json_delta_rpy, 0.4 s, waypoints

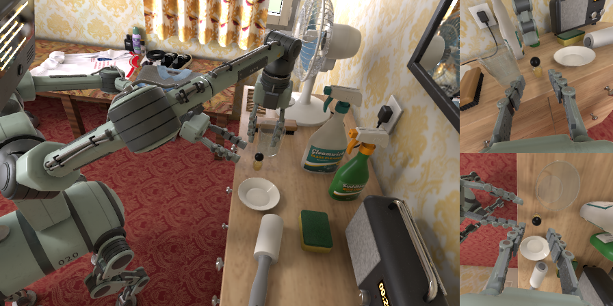R 579 -396 121, 0 0 -100, 61 -79 0, 46. L 548 -336 47, 48 -83 -29, -86 -50 -1, 50. Camera 89 -782 609, 52 53 -67, 77 -64 9

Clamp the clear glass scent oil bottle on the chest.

{"right": {"position": {"x": 0.3, "y": 0.0, "z": -3.6}, "rotation": {"roll": -0.1, "pitch": -0.4, "yaw": -0.3}, "grip": 0.35}, "left": {"position": {"x": 2.9, "y": -6.3, "z": -4.5}, "rotation": {"roll": -0.3, "pitch": -0.1, "yaw": -0.2}, "grip": 0.38}}
